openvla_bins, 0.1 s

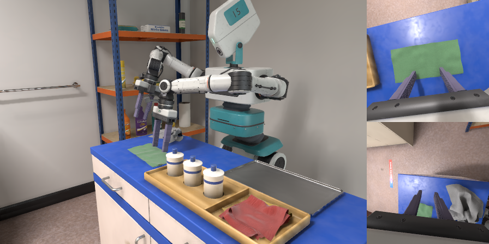R -211 -30 1317, -27 96 4, 79 20 58, 40. L -101 105 1147, -15 98 13, -55 -19 81, 78. Base. Camera 404, -1 -97 -24

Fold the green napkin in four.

128 128 128 128 128 128 80 128 128 128 128 128 128 99 128 128 128
